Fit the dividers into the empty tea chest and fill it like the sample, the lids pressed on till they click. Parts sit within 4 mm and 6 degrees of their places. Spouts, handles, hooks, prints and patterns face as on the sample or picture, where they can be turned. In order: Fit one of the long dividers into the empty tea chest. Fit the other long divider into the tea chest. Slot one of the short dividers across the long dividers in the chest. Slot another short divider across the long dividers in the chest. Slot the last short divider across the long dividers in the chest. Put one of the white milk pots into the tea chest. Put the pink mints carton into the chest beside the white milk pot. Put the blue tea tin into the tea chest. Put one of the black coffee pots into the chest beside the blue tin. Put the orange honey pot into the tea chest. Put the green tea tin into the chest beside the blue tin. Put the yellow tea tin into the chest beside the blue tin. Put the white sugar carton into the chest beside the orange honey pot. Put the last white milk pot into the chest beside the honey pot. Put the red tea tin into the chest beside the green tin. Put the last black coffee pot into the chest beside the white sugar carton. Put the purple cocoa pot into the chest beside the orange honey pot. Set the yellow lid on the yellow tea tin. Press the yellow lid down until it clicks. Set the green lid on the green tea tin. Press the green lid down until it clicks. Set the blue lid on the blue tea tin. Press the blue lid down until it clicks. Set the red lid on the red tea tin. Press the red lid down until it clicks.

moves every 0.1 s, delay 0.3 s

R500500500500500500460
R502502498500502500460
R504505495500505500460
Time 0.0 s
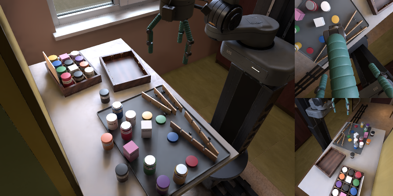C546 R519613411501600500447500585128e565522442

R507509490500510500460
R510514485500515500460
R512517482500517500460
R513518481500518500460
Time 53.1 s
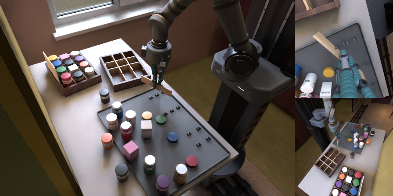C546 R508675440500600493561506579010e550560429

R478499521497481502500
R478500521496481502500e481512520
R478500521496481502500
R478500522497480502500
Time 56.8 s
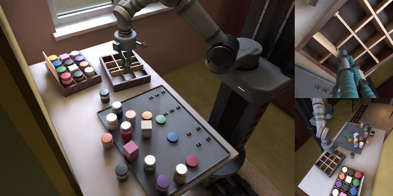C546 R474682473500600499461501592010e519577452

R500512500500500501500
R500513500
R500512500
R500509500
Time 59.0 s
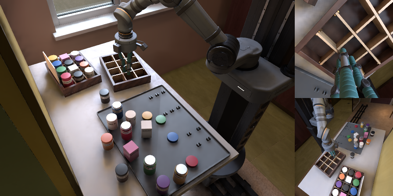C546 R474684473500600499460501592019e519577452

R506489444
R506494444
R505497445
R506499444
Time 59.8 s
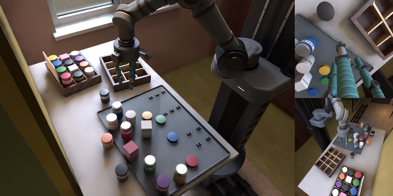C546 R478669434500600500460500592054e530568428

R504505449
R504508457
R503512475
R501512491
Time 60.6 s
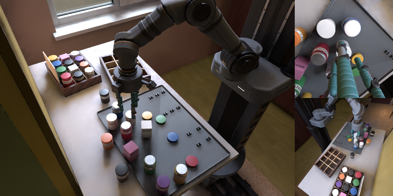C546 R482675399501600500461501592054e532571409

R500505500
R500510500
R500516500
R500518500e497510497
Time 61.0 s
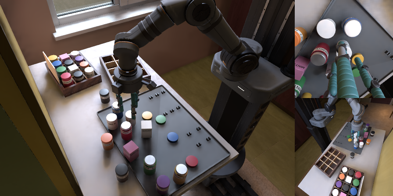C546 R482675399501600499461501592054e532572409

R500516501
R500511500
hold
R500502500
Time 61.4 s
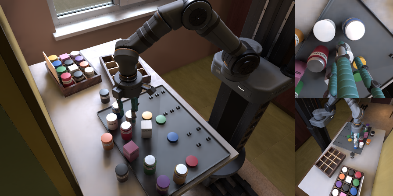C546 R482682399501600499461501592054e530575408

hold
R500500500501500500484
hold
hold
hold
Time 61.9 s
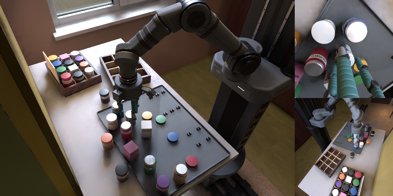C546 R482684399501600499461501592055e529576408

hold
hold
hold
hold
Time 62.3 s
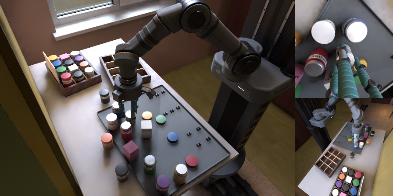C546 R482684399501600500461500592043e529576407

R500491500
R500479500
R500464500
R501455502
R500458513500499500500
R498468525500497500500
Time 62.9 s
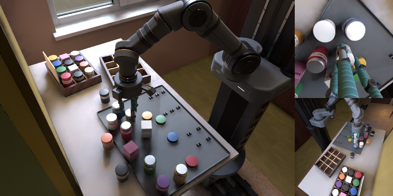C546 R482681399501600500461500592043e531574408

R496480540500495499500
R496488551500494499500
R496494555500494500500
R496496556500493500500
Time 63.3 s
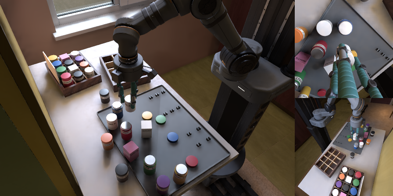C546 R482663404500600500459500591043e536567412

R496497555501493500500
R495499555501494500500
R495500556501494500500
R496500556500493500500
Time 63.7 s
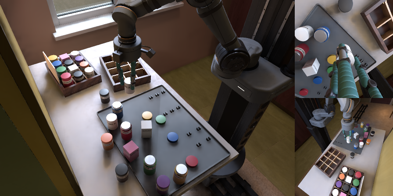C546 R480659426500600499450501587043e535564424

R496500555500493500500
R496500555501494500500
R496500555501494500500e489508530
R496501555500493500500
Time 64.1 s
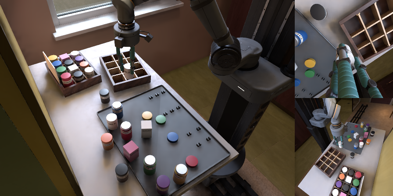C546 R478659450500600500442501581043e531564437

R496503555501493500500
R495504555501493500500
R495505555501494500500
R496508554500494501500
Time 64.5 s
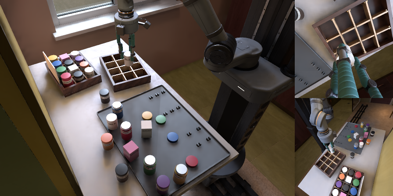C546 R476660473501600499434501575043e527566451

R496512551500494501500
R496516545501494501500
R497517530
R499516515501498500500
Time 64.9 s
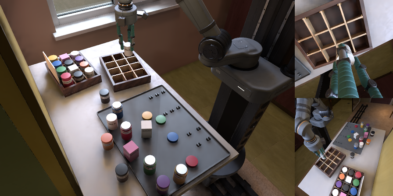C546 R474662494501600500428501569043e522571467

R499509504
hold
hold
hold
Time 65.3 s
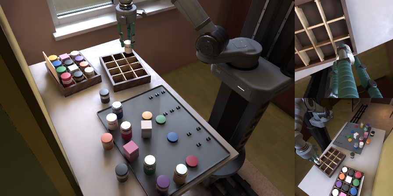C546 R473669511501600500423501564043e518577478

R500507500499500500500
R499515499
R499522500499500500500
R499524500
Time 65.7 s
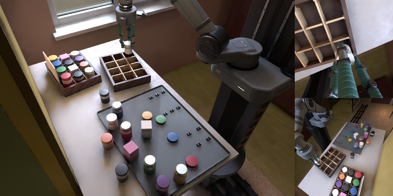C546 R473670511501600500423501564043e518577478

R500520500
R500513500
R500506500
hold
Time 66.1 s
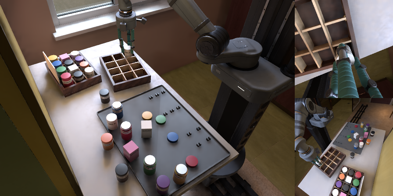C546 R473679511501600499423502564043e516581479

hold
R500501500500500500510
R500501500500500500507
hold
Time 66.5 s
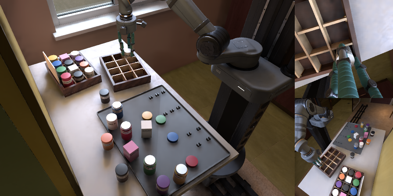C546 R473682511501600499423501564043e515583480

hold
R500495500
R500487500
R500480499500500500512
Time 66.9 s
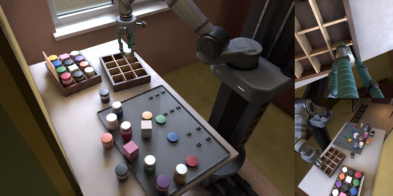C546 R473682511501600499423501564050e515583480

R501475496
R502479486499501500500
R502486469
R502492455500502500500
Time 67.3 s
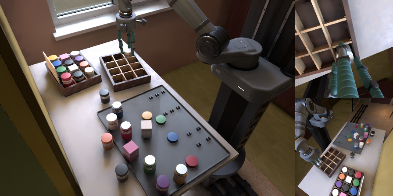C546 R473677511501600499423501564051e516580479

R503495448e508490461
R504497447500502499500
R505498447500502499500
R504498448500502500500
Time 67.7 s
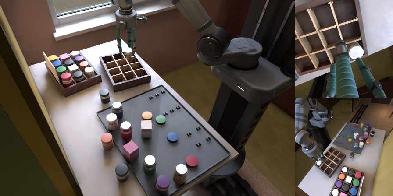C546 R473671499500600499424501565062e519574470

R504499447
R504499446500502499500
R503499447500502499500
R503499447
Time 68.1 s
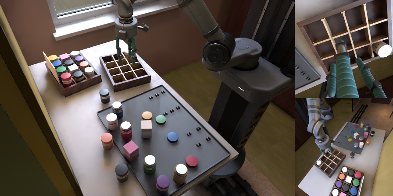C546 R475670476500600499426501567062e523570454

R504500446499502500500
R504500447
R504500447500502500500
R504500447500502500500
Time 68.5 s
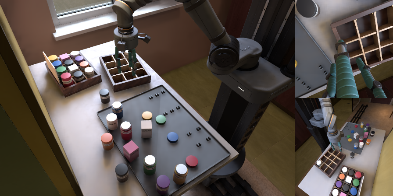C546 R477669454501600500428501569062e527568440

R504500446
R503500446499501500500
R503501447499502500500
R504501448499502500500
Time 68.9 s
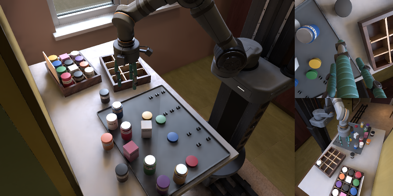C546 R478669434501600500430500571062e530567427

R504501447500502500500
R504501447500502500500
R503501446e504511470
R504502446499502500500
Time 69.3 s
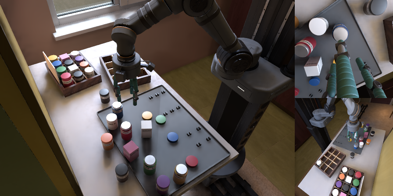C546 R480669408501600500432501573062e532568415

R504503447
R503504448499502500500
R503506449
R503507457499501501500
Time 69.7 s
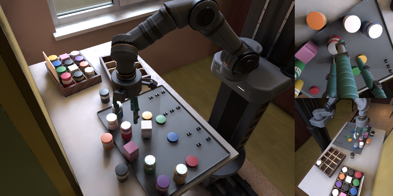C546 R481670388501600500434500575062e533573402

R502508471
R500507485
hold
R500501499
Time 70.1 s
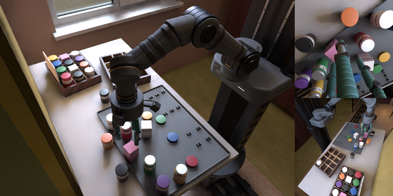C546 R483672366501600500436501577062e532579390

R500500500500501500500
hold
R500500500500500500500
R500502501
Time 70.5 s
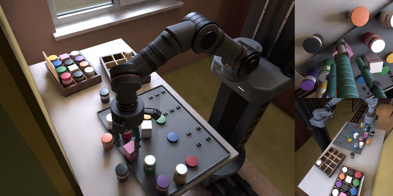C546 R483674360501600500436500577062e532581388

R500507501500499500500
R499514501
R499519500
R499519500
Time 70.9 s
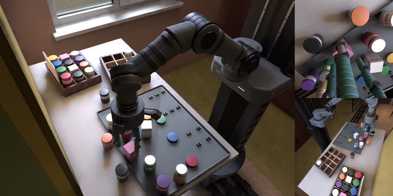C546 R483674360501600500437500577062e532581388

R500514500
R500508500
hold
R501501500
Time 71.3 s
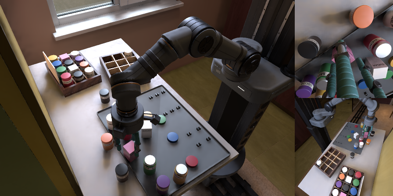C546 R483682360501600500436500577062e530585387

hold
R500500500500500500484
hold
hold
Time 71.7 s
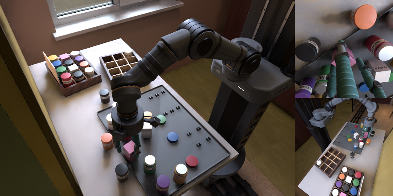C546 R483684360501600500436500577062e530585387

hold
hold
hold
R500500500500500500495
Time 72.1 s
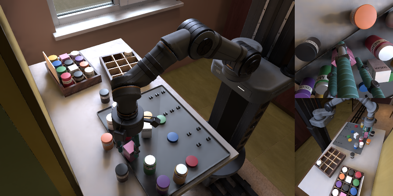C546 R483684360501600500436500577051e530585387

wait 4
R500491500
R500480500
R500466500
R500456502
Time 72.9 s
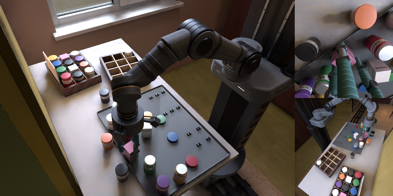C546 R483684360501600500436500577050e530585387

R499458510
R497468521500501500500
R494479536500502500500
R492487547500503499500
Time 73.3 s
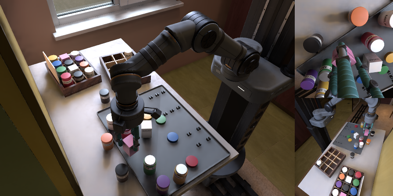C546 R483671360500600500436500577049e532580389

R491492553500503499500
R491495554501503500500e499492525
R492497553501503500500
R493498553501503500500
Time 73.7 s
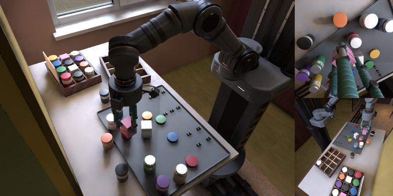C546 R481661374500600500438500578049e533572398

R491498554500503500500
R490499555500504499500
R491499553
R492500553501503500500
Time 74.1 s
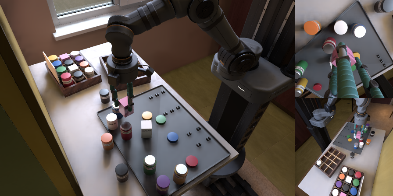C546 R478659394500600500441500581049e533569409

R492500553501503500500
R492499553501503500500
R491499553500503500500
R491500553500504500500
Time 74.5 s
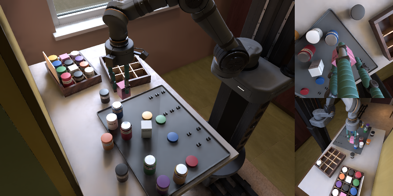C546 R473659420501600499445501584049e529567422

R491500553
R491500554501503501500
R491500553501503501500
R491500554500503500500
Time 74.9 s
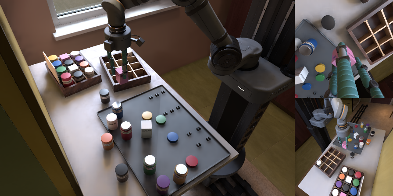C546 R470659443501600499449501586049e525568435

R492501553500503500500
R491501553500504500500
R491501553500503501500
R491503553501503501500e488516534
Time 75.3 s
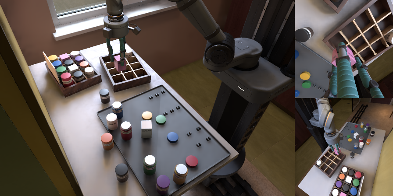C546 R466659466501600500453501588049e520571449

R492504553501503501500e487519535
R492506550500503500500
R494511539500502501500
R496516526
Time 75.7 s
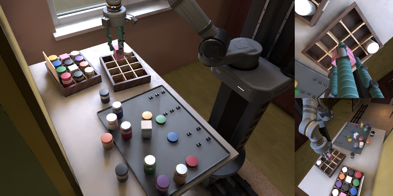C546 R462660489501600499457501590049e514576464

R497517510501501501500
R498516501
R500511499
hold
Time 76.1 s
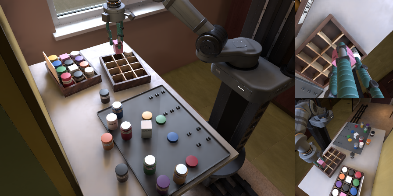C546 R460664505501600499460501592049e510584477

hold
hold
R500507499500501500500
R500514499
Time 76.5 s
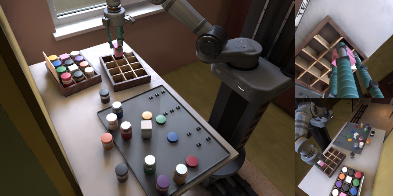C546 R459670506500600500461500592049e510586477

R500521500500501501500
R500522500
R501519500
R500512500
